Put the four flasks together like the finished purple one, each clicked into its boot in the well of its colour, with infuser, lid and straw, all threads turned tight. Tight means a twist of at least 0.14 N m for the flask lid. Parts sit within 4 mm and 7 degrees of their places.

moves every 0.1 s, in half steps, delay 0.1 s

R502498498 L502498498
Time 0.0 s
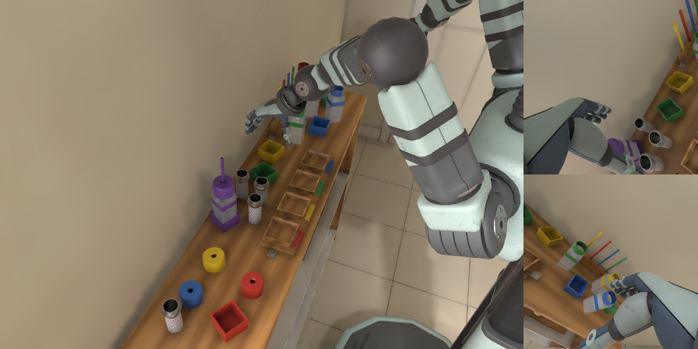C543 R577668530500600500418501558081t513490603i518589604m503590605r489590602e614566476 L506656449501600499582499443081t513510603i518411604m503411605r489410602e541568378

B501496504
B503486513
B507472524
L504500506 B511460534
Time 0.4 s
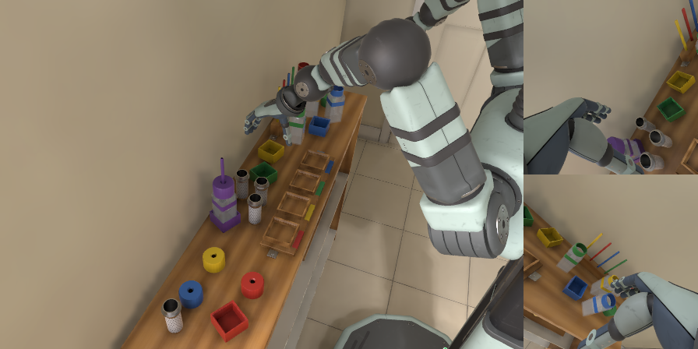C543 R574667533501600500416500555081t513490603i518589604m503590605r489590602e613566481 L505656449501600500584499446081t513510603i518411604m503411605r489410602e544568381

B513452541
R504504508 B514448545
B513451543
B512457538
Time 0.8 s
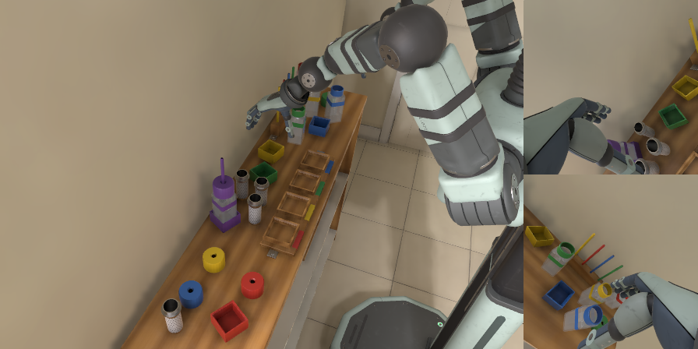C543 R564668549500600499410501543081t513490603i518589604m503590605r489590602e608566500 L507657457501600499590499457081t513510603i518411604m503411605r489410602e552568392

B509466530
B506479519
B502492508
hold
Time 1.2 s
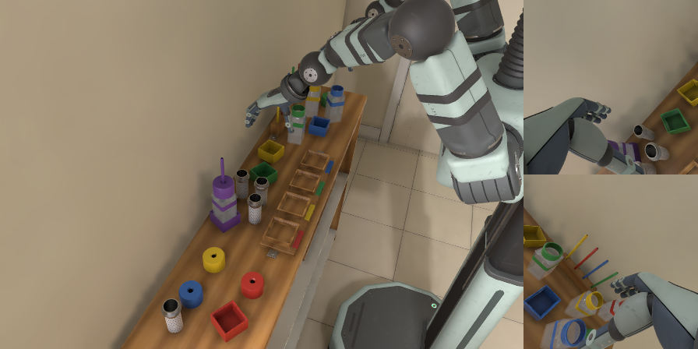C543 R557668555501600499407501538081t513490603i518589604m503590605r489590602e605566508 L506657459501600499593499463081t513510603i518411604m503411605r489410602e556568397

hold
hold
hold
hold
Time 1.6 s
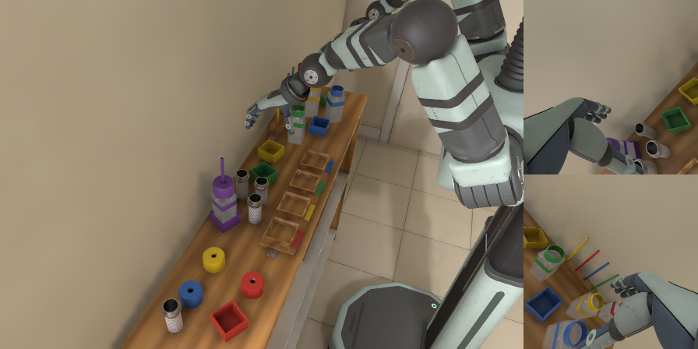C543 R557668553500600500407501538081t513490603i518589604m503590605r489590602e605566508 L506656458501600500593499463081t513510603i518411604m503411605r489410602e556568397

hold
hold
hold
hold
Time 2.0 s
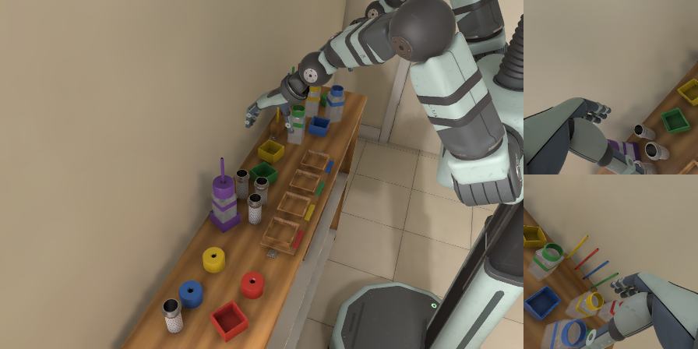C543 R557668554500600499407501538081t513490603i518589604m503590605r489590602e605566509 L506656458501600499593499463081t513510603i518411604m503411605r489410602e556568397

Lr500502500
Li501500500m501500500r500521501
Li502500500r501546487
Lm502500500r502550465
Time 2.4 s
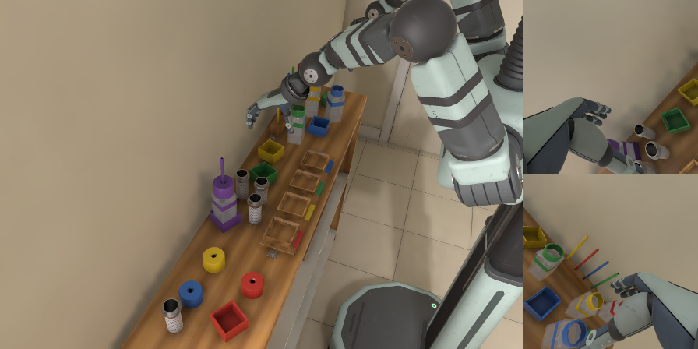C543 R557668554500600499407501538081t513490603i518589604m503590605r489590602e605566509 L506656458501600500593499463081t513510603i519411604m504411605r490434602e556568397

Lr502533455
hold
hold
Lr500500496
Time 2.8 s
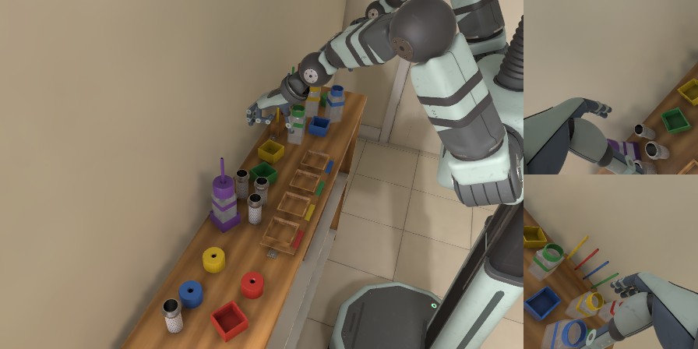C543 R557668554500600500407501538081t513490603i518589604m503590605r489590602e605566509 L506656458501600500593499463081t513511603i520411604m505411605r492467557e556568397

Lr500499498
Rr500498500
Ri501500500m501500500r500479500
Ri502500500r501454487
Rm502500500r502450465
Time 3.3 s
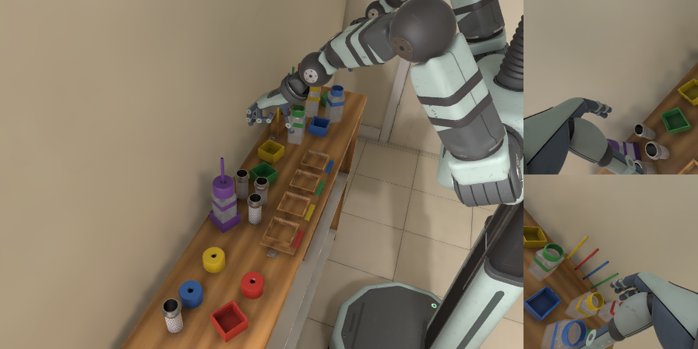C543 R557668554500600500407501538081t513490603i519589604m504590605r490566601e605566509 L506656458501600500593499463081t513511603i520411604m505411605r492466556e556568397

Rr502468455
Rr501490469
Rr501499486
Rr500500496
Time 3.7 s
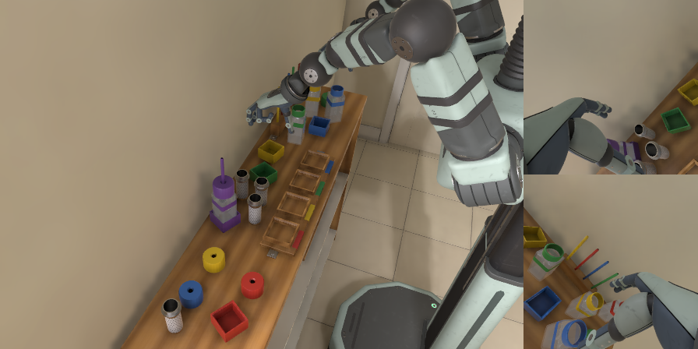C543 R557668554500600499407501538081t513489603i520589604m505590605r491534558e605566509 L506656458501600500593499463081t513511603i520411604m505411605r492466556e556568397

L502502500t500498501i500505501m500502500
Rr500500499 L500516506500502500500t500495501i500506501m500505500
L496536514500506500500t500496501m500505500
L492568528500514500500t500496501m500505500
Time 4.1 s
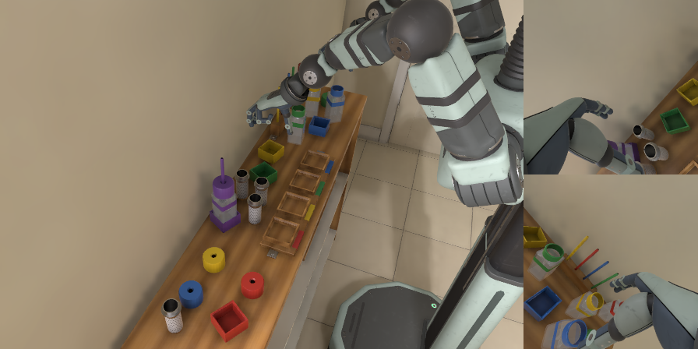C543 R558668554500600500407501538081t513489603i520589604m505590605r492534556e605566509 L506660460501600499592499461078t513507604i520417605m505415605r492466556e554570399

L490594540500526502500t500494501i500502500m500501500
L488612546500542502500t500490502i500505501m500503501r500500498
L490614548502550502500t500498500i500501500m500501500r500501500
L494614548502544502500t500503499i500498500
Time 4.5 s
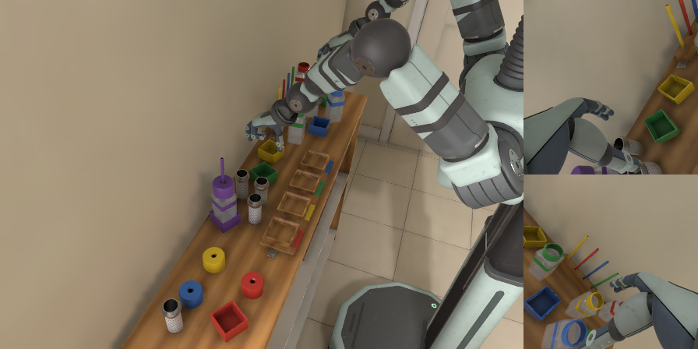C543 R557668554501600499407501538081t513489603i520589604m505590605r492534556e605566509 L503683470501600499578499437068t513499606i520420606m505418606r492466555e542585408

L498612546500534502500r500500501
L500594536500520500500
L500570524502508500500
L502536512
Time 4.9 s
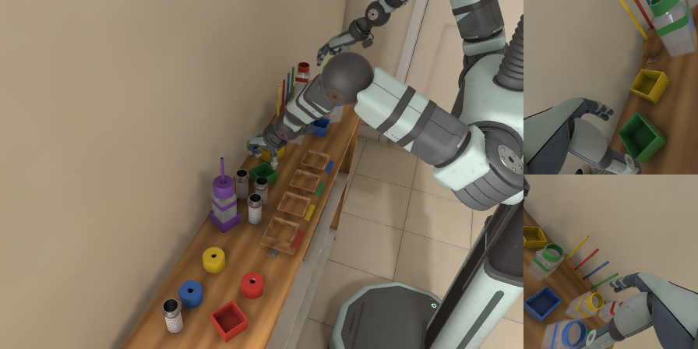C543 R557668554500600499407501538081t513489603i520589604m505590605r492534556e605566508 L503704479501600500566499425074t513504604i520417606m505418605r492466556e536601416

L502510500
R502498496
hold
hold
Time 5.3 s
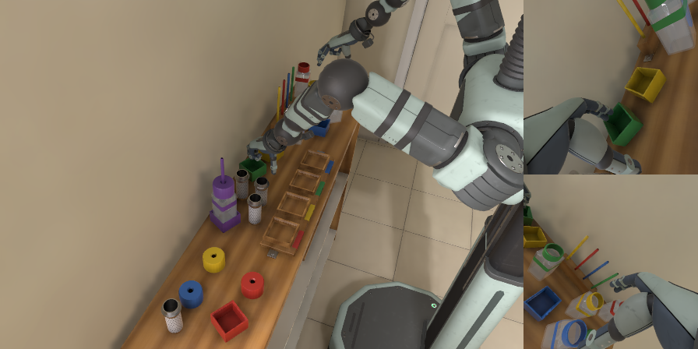C543 R558668554500600500407501538081t513489603i520589604m505590605r492534556e605566508 L503705479500600500566500425074t513504604i520417606m505418605r492466556e535603416

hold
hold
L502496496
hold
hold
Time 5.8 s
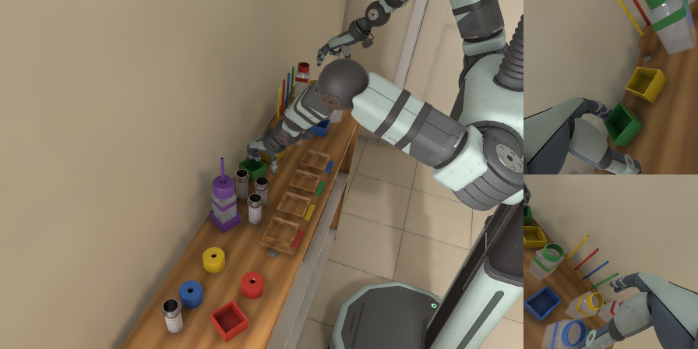C543 R557668554500600499407501538081t513489603i520589604m505590605r492534556e605566509 L503705479500600500566500425074t513504604i520417606m505418605r492466556e535602416

hold
R490504484500494500500t500502501i500495501m500498500 L504490484500498500500
R478512468500488500500t500505501i500494501m500495500 L508478466500494500500
R460524444500480500500t500504501 L512462440500488500500
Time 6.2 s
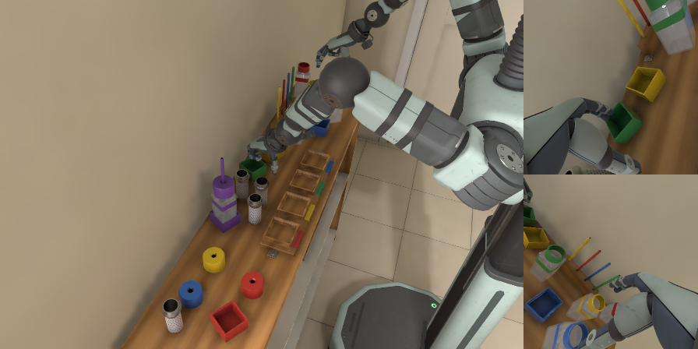C543 R555669551501600499406501534081t513492604i520584605m505587605r492534556e604567508 L503703476500600500568500426074t513504604i520417606m505418605r492466556e536600414

R442534426500472500500t500504501m500495500 L514452420500482500500
R432540416502468500500t500506501i500498500m500499500r500500499 L510446408500478500500
R430542414502466500500t500502500i501500500m500499500 L504444404500476500500e512446428
R430544414500464502500t500503500i500499500m500498500 L496446400500476500500
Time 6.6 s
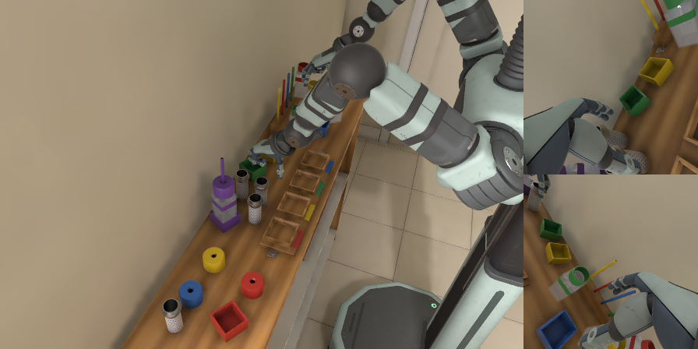C543 R541678534501600500401501511073t513497605i520582605m505584605r492534555e593573505 L505692457500600500578500438074t513504604i520417606m505418605r492466556e538587401

R430544416498464502500t500499500i500501500m500499500 L488450400500476500500
R428544416500462500500r500500501 L482454398500476500500
R428542418500462500500 L478458400498478498500
R426542418500462502500 L472466400498478498500
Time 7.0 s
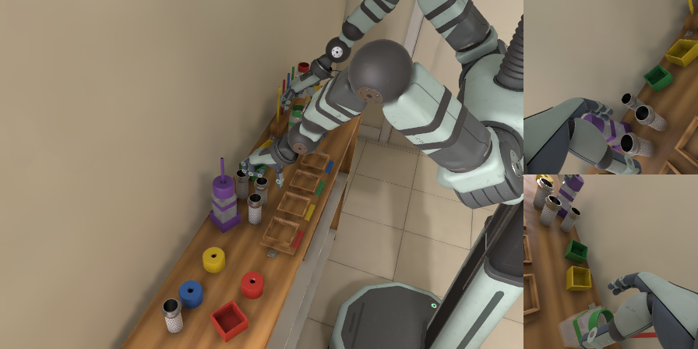C543 R525688517501600500401501483074t513496605i520583605m505583605r492534556e582582502 L501682436500600500588500452074t513504604i520417606m505418605r492466556e543578384

R426542418500462502500 L470474406500480500500
R426542420500460502500 L478486430500486500500
R426540422500458502500 L486496454500492500500
R426540424500458500500 L494500478
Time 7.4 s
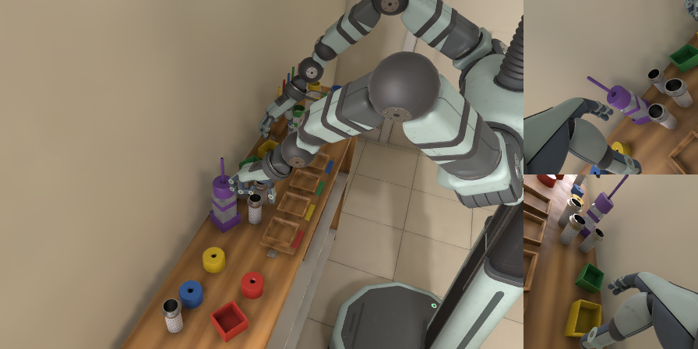C543 R508697499500600500411500454074t513496605i520583605m505583605r492534556e572596499 L496679420500600500593500462074t513504604i520417606m505418605r492466556e546577372

R428538428498458500500
R444532444498466502500
R462524462500476504500
R482510482500488502500
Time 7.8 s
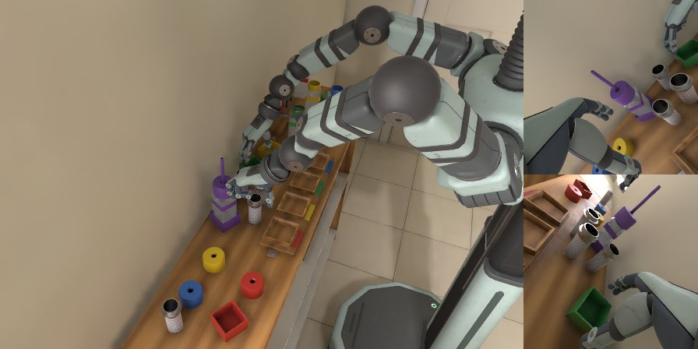C543 R495705487500600500425500433074t513496605i520583605m505583605r492534556e566613498 L495679419500600500593500462074t513504604i520417606m505418605r492466556e546577371

hold
hold
hold
hold
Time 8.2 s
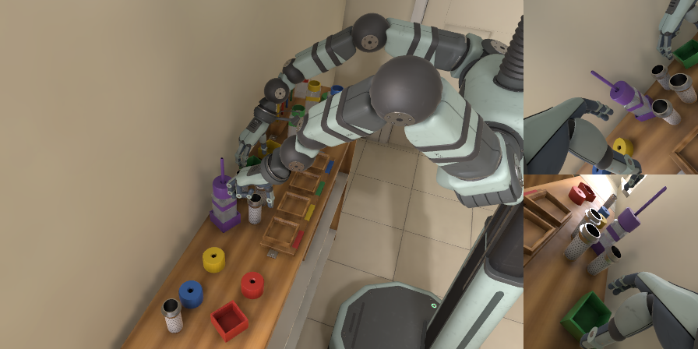C543 R495705486500600500427500432074t513496605i520583605m505583605r492534556e566615498 L495679419500600500593500462074t513504604i520417606m505418605r492466556e546577371

hold
R504498502 L502498502
L504498504
hold
hold
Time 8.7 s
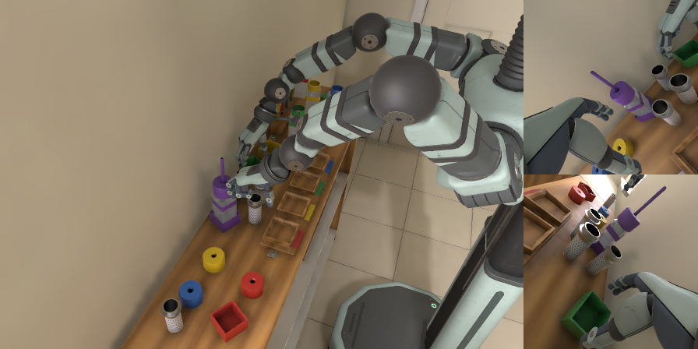C543 R495705486500600500427500432074t513496605i520583605m505583605r492534556e566615498 L495679420500600500593500462074t513504604i520417606m505418605r492466556e546577372

hold
R502510504t500502500i500497500m500497500
R502524506500500502500i500498500m500498500r500500499
R502532506t500507501i500496501m500496500r500500498
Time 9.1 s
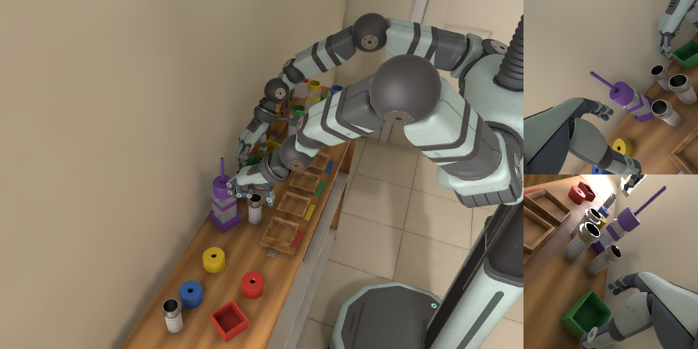C543 R494707486500600500427500432072t513498605i520581605m505581605r492534556e565617499 L495679420500600500593500462074t513504604i520417606m505418605r492466556e546577372

R502534504t500500499i500499500m500499500r500499500
R502528502t500501500i500499500m500498500r500500501
R504518500t500505500i500497500m500496500r500500499
R504508500t500499500i500501500m500501500r500501500
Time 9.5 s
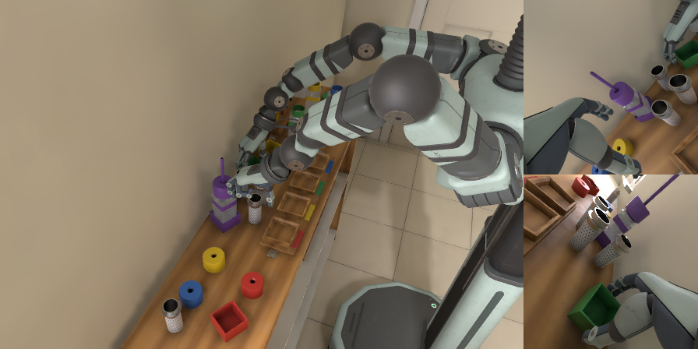C543 R494714487500600500427500432067t513500605i520579606m505579605r492534556e565623500 L495679420500600500593500462074t513504604i520417606m505418605r492466556e546577372

hold
R504498500t500496499r500500501
hold
Rt500500499m500498500
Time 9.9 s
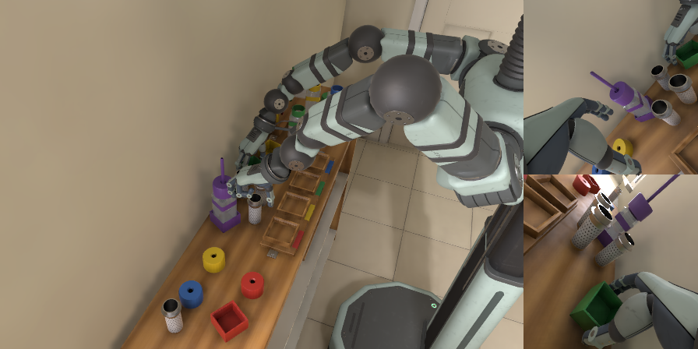C543 R494714487500600500427500432069t513499605i520580606m505580605r492534555e565623500 L495679420500600500593500462074t513504604i520417606m505418605r492466556e546577372

Rt500504500i500497500m500495500
Rt500506500
Rt500506500i500497499m500495500
Rt500506500i500497500m500495500
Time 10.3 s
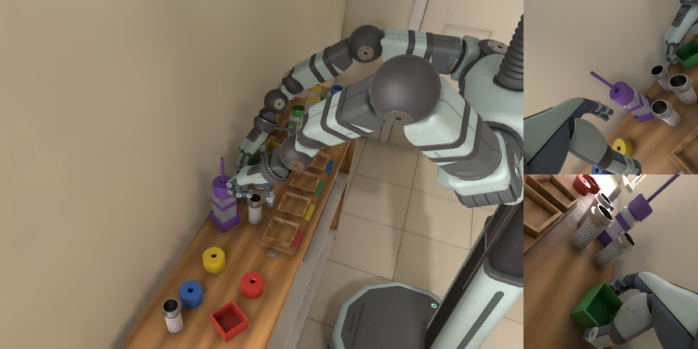C543 R494714487500600500427500432060t513504604i520577606m505575605r492534556e565623500 L495679420500600500593500462074t513504604i520417606m505418605r492466556e546577372

Rt500506500i500496500m500495500
Rt500501500i500495500m500500499
Rm500501500
Rt500504500i500501500m500498500
